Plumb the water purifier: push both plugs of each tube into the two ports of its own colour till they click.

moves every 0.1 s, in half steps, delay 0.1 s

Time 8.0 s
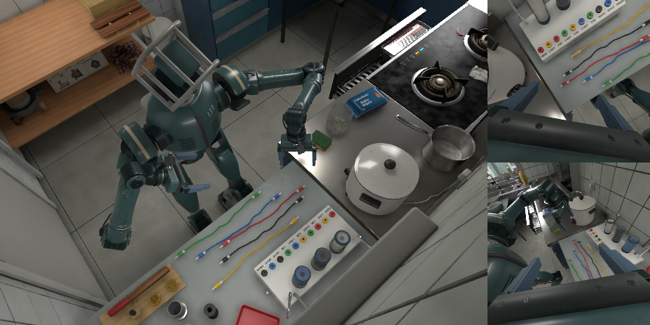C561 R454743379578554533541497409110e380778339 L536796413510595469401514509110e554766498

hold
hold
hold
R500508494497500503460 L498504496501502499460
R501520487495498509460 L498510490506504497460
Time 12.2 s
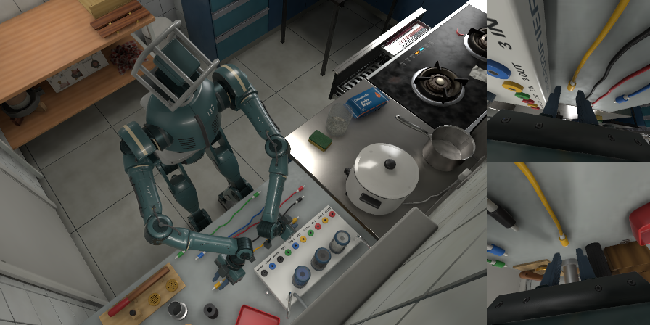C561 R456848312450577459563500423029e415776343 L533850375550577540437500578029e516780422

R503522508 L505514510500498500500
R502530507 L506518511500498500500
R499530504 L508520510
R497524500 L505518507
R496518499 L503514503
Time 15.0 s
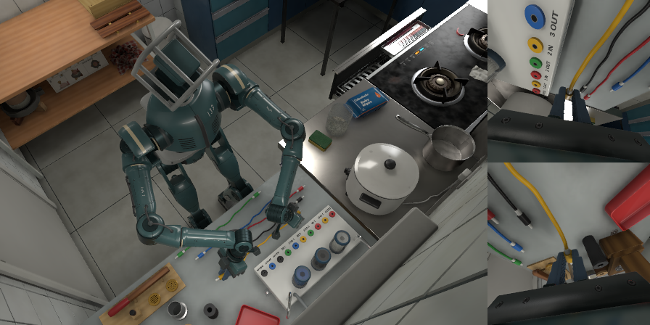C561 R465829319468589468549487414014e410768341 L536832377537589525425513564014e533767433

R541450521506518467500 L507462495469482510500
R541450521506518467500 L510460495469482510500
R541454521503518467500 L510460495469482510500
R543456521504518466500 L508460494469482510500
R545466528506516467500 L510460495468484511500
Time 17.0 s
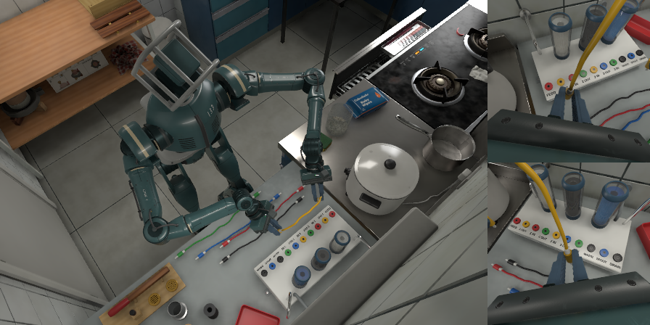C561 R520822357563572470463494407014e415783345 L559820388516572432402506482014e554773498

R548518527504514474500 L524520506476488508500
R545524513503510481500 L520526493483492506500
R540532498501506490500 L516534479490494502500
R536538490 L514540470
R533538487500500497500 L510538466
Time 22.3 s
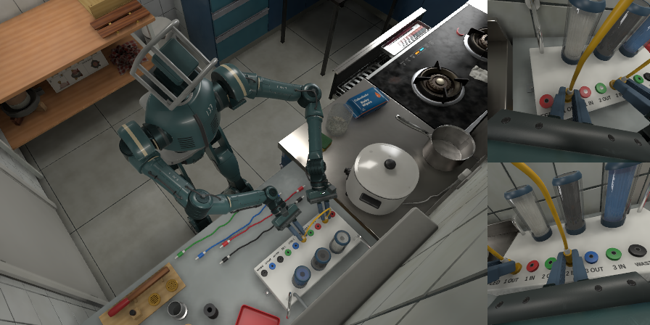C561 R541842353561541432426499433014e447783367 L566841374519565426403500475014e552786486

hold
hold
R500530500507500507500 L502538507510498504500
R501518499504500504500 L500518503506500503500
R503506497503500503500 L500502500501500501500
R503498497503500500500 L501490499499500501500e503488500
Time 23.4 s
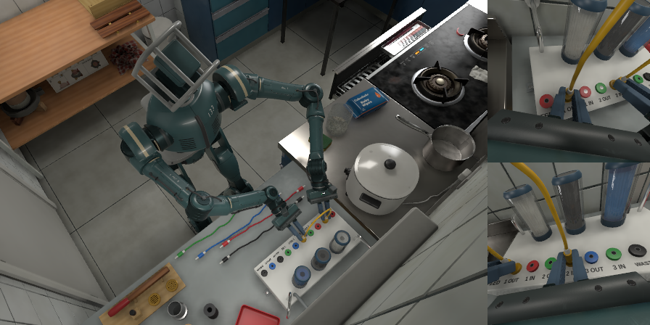C561 R541842353561542433426500433014e446783366 L566841374518565426403499475014e553785487

L501492499
R501502499
L499510504
L499508501501500501500
R499502501
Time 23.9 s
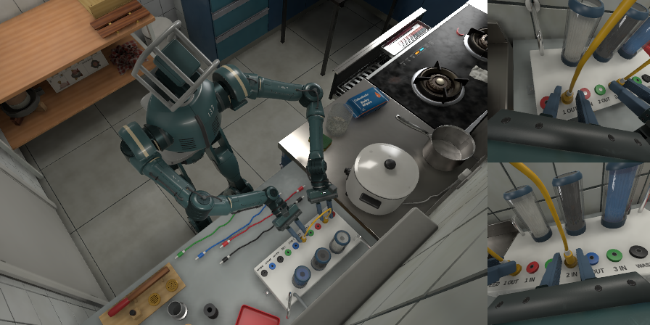C561 R541842353561541432426499433029e446783367 L566840374519564426403500475029e553785487

hold
hold
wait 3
L499502501
hold
hold
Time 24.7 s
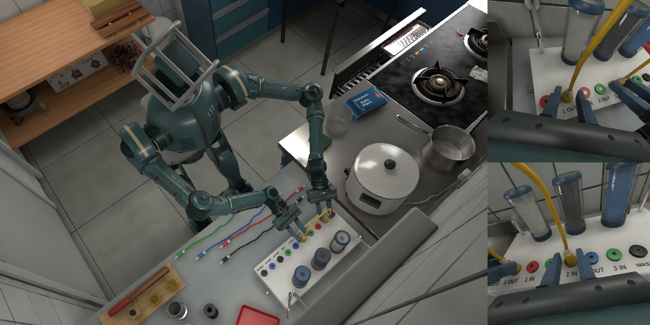C561 R541842353561541432426499433029e446783367 L566840374519564426403499475029e553785487

hold
R496498504 L497496506
R489492512501500501500 L496490513
R480486519e498476490 L495480523501500499500
R473480524502498504500e491472483 L492472530504502498500
R468474520501494511500e486466477 L487468532511506497500
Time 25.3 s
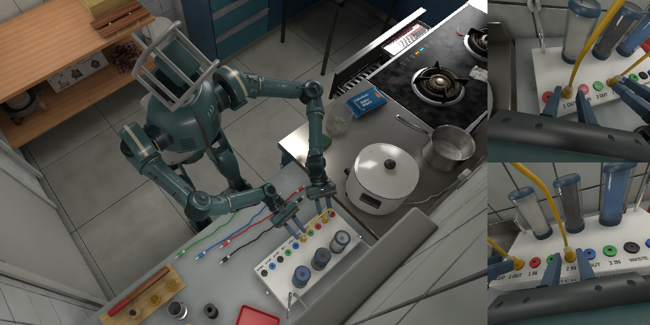C561 R537839357561543433426499432029e445779364 L564836379519565427403501476029e553782492

R464472513499490518500 L486468528518512495500
R465472503501488525500 L484472521525516493500
R466468496503486530500 L485474513531518490500
R467468492503482532500 L484476512532518489500
R467470492502482534500 L484476512532518489500
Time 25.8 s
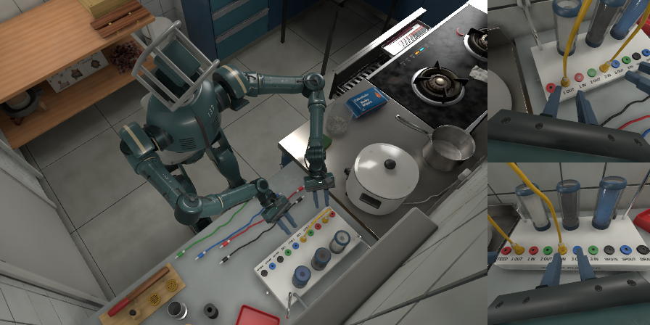C561 R528831358557558441437484424029e439766357 L560829384515580442401512491029e555774491

R467470492502482534500 L485478513534518490500
R466468490503482532500 L486476512534518490500
R464468489503482532500 L485478513532518489500
R463470490502482534500 L484482515531518490500
R461474489502484534500 L480488517532518491500
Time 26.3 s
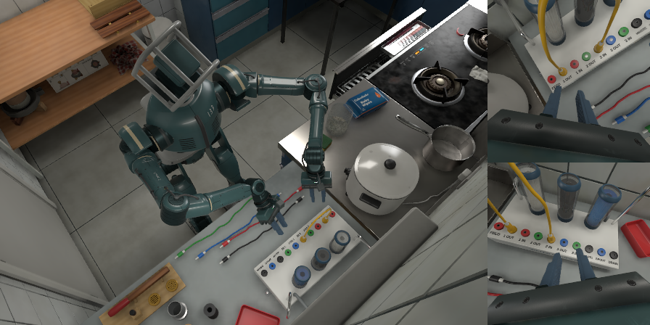C561 R517821355543577452461468414029e431752353 L555822389516593468404522515029e555768482

R460480488502484534500 L477494517534518490500
R454488485502482534500 L475498518532518489500
R451496485502482534500 L474500520532518489500
R450500484502482534500 L474502520534518490500e491480457
R448502483502482534500e483484495 L477508519534518490500
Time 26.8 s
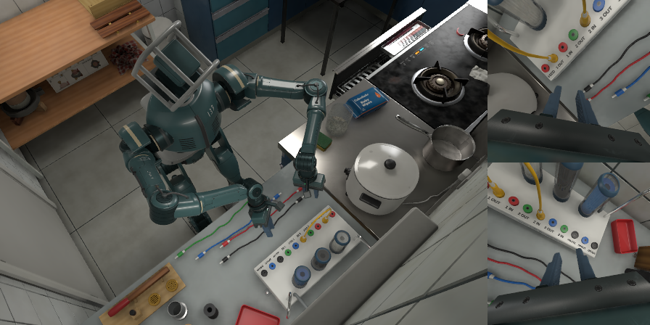C561 R506819352526587459484462409029e425746350 L549822393522597492410523537029e553763471

R448502483502484534500 L481512518531518490500
R448500483502484534500 L482518516531520490500
R448502483502482534500 L487522515534518490500
R447502481503482532500 L489526512534518490500
R445502483502482534500 L489526512532518489500
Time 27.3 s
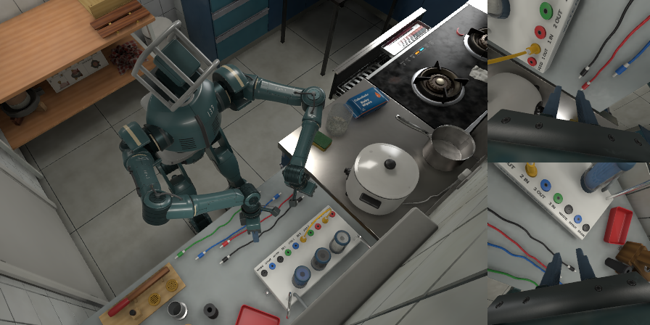C561 R490820347502593464514464408029e421744349 L545828398533592518422516560029e549762459

R447500481502484534500 L489526512532518489500
R450504484502484534500 L489526512531518490500
R453508484502484534500 L491526510531518490500
R454516485502482534500 L492528509528518490500
R457524485502482534500 L490534508525516493500e477510460
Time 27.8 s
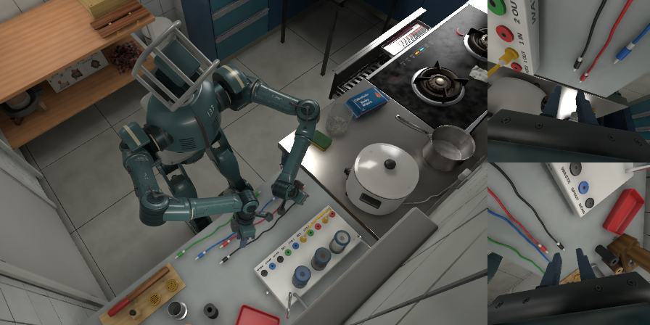C561 R478821343480591465536473411029e420744349 L542834400545582535433506574029e544765447

R458530486503482532500 L492542506518510495500e477506463
R461532486503484532500 L494550503511506497500e480516471
R463534488502484534500 L496550499e486522482
R465534487502482534500 L497546497
R467536489501484528500 L499534499
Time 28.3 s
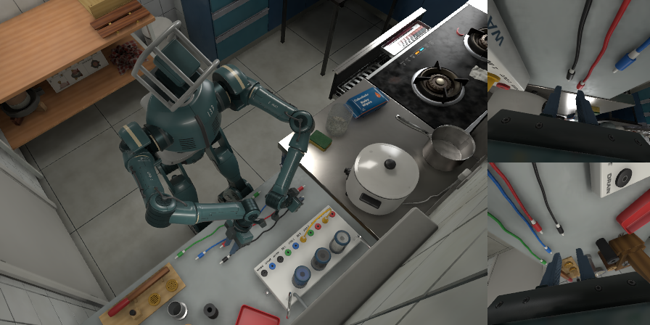C561 R466831339457582461558492419029e425749349 L541848401550577540437500578029e539770440

R471540490503488524500 L499522499
R483546492501492517500 L499510499
R491552498501494511500
R499550501
R501544501
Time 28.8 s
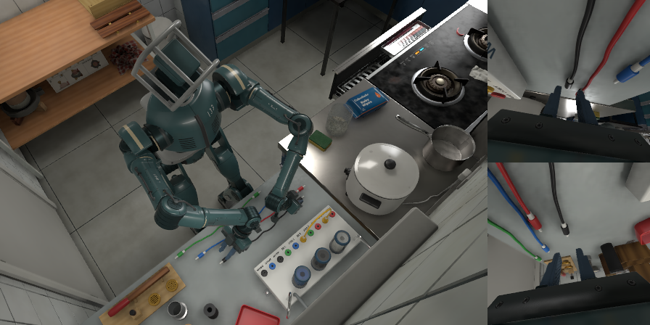C561 R463844338450576459563500422029e430758350 L540850401549577540437500578029e538772439

R503532503e500534497
R503520503e496526496
R500510500e497514497
hold
hold
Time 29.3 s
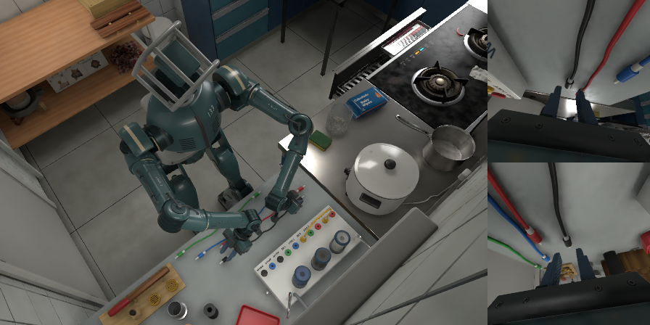C561 R463848339450576459563500422029e430764350 L540850401549577540437500578029e538772440

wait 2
R501506501 L500504500
R503514500 L503508500
R501522499 L503516500
R501526499 L503520500
R499528499 L503520503
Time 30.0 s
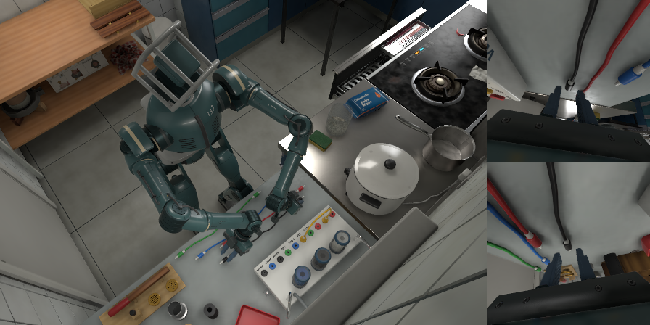C561 R463851338450576459563500422029e431766351 L541852401549577540437500578029e538774439

R497524497 L504518504501500499500
R497518497 L503512503
R497510497 L501508501
R499504499
hold
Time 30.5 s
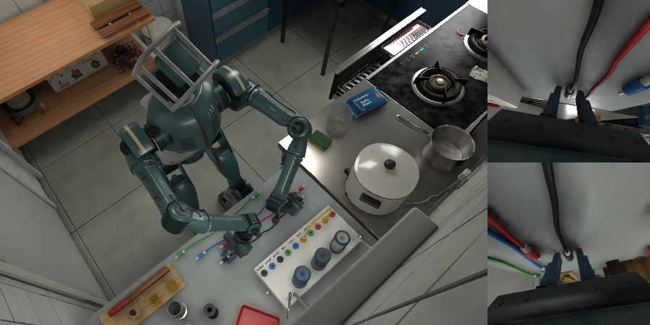C561 R463856338450576459563500422029e431769351 L542856401550576541437500578029e538776439

hold
hold
hold
L500498500
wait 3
R500500500500502500471 L500500500500500500471
hold
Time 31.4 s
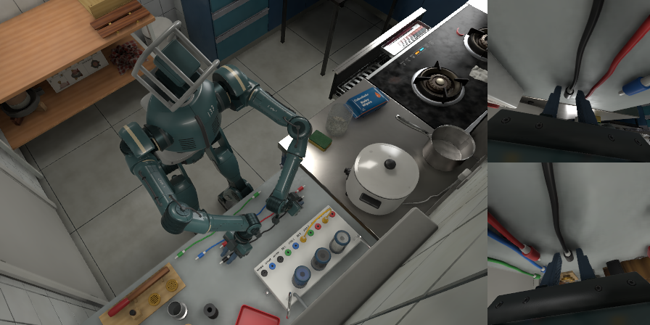C561 R463856338450576459563500422029e431769351 L542856401550577541437500578029e538775439

R500500500500500500500
hold
hold
hold
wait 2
R500490500 L501490499
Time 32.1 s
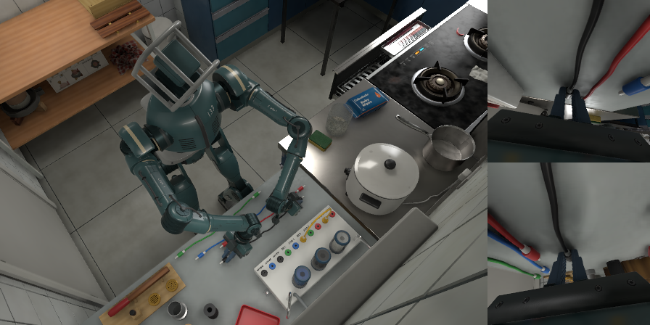C561 R463856338450576460562500422013e431769351 L542856401550577541437500578013e538775439

R500476500 L501476499
R500456500 L499454499497500500500
R501440499501502496500 L497438497496498502500
R504436501501506490500 L497432492490494505500
R506442500502510483500 L495436487485490505500
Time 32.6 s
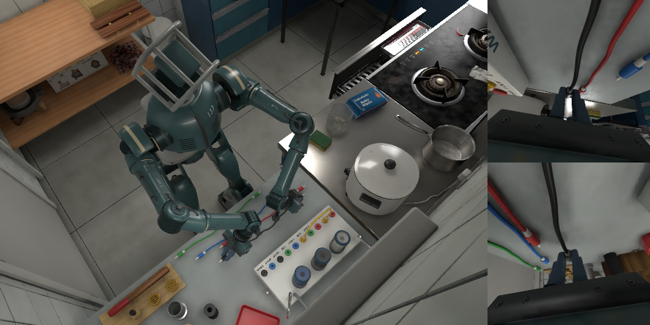C561 R463846338451578460562499421012e427761349 L541845401549578539436502577013e541768442

R510454498503514476500 L492444482478486507500
R511466499504516471500 L490454478472484510500
R513472501504516469500 L490460475469482510500
R515472498503518467500 L489460474469482510500
R514474497506518467500 L489460474469482510500
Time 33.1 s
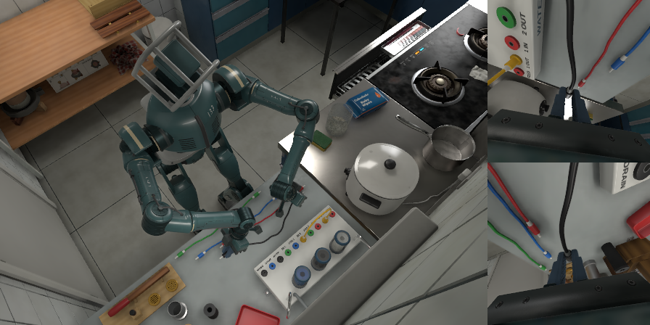C561 R466834338470590469546485413012e416753344 L539830395536590523424514564013e545761449

R514474497506518467500 L489462474469482510500
R514474499506518467500 L489460474469482510500
R515472498503518467500 L489458474468482511500
R514472497503516467500 L490460472468482511500
R515470498506516467500 L490462472469482510500
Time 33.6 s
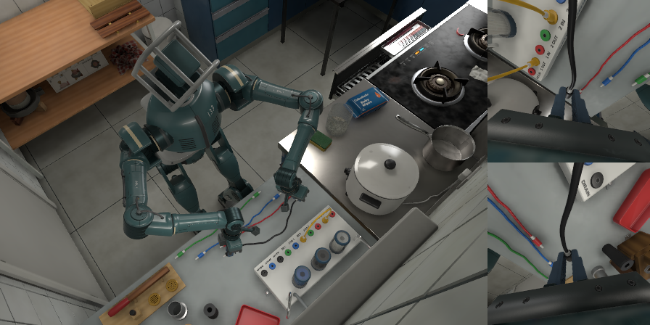C561 R470827337494597475526477406012e402751341 L536819387525597500413522544013e548758457

R514472497506518467500 L486468471469484510500
R514472497504518469500e457492496 L483476468469484510500
R515470498503518467500 L479490464469482510500
R517470496503518467500 L476502462469482510500
R515472495506516467500 L473510459469482510500
